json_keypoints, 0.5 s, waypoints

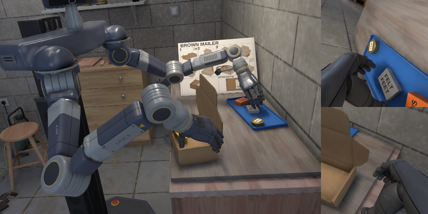R 503 -221 982, -19 39 -90, 91 41 -2, 72, tips 15 4 124, 21 91 125, 4 90 125, -12 91 122, -27 92 108. L 672 302 890, 40 9 -91, -18 98 1, 81, tips 15 0 125, 21 -96 126, 4 -95 125, -12 -94 122, -28 -95 107. Base. Camera 616 -858 1390, -29 87 -41, 96 28 -9
{"right": {"points": [526.6, -267.9, 1089.7, 461.5, -240.2, 982.4, 545.3, -202.4, 980.7], "thumb": [14.8, 3.5, 124.2], "index": [20.7, 90.6, 125.3], "middle": [4.1, 90.3, 125.0], "ring": [-12.4, 91.2, 121.8], "little": [-27.3, 92.1, 108.2]}, "left": {"points": [624.9, 291.6, 999.7, 663.3, 351.5, 890.7, 681.7, 252.5, 889.3], "thumb": [15.1, 0.2, 124.7], "index": [20.9, -95.6, 126.0], "middle": [3.9, -95.4, 125.5], "ring": [-12.4, -94.3, 121.9], "little": [-27.7, -95.2, 107.0]}, "base": [0.0, 0.0, 0.000]}

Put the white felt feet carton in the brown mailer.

{"right": {"points": [526.7, -267.9, 1089.8, 461.5, -240.2, 982.5, 545.6, -202.2, 980.9], "thumb": [14.9, 3.2, 124.2], "index": [20.7, 90.8, 125.3], "middle": [4.1, 90.5, 125.0], "ring": [-12.4, 91.4, 121.8], "little": [-27.2, 91.7, 108.5]}, "left": {"points": [626.2, 292.1, 970.1, 664.6, 349.9, 861.3, 681.9, 256.8, 859.2], "thumb": [15.2, -4.8, 124.6], "index": [20.9, -92.6, 126.0], "middle": [3.9, -92.6, 125.3], "ring": [-12.5, -93.6, 121.9], "little": [-27.6, -94.6, 107.4]}, "base": [-0.1, 0.0, 0.000]}
